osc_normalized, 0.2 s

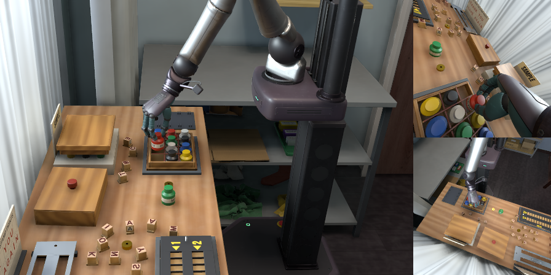R 474 129 895, 0 0 -100, 82 57 0, 18, tips 15 31 124, 24 63 125, 6 63 125, -10 42 56, -22 41 51. Base. Camera 465 1538 1693, -9 -86 -50, -100 8 5

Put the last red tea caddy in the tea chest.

[-0.001, -0.002, -0.039, -0.003, -0.006, 0.000, 0.94, 0.000, 0.000, 0.000, 0.000, 0.000, 0.000, 0.000, 0.000, 0.000, 0.000, 0.000, 0.000, 0.000, 0.000, 0.000, 0.000, 0.000, 0.000]
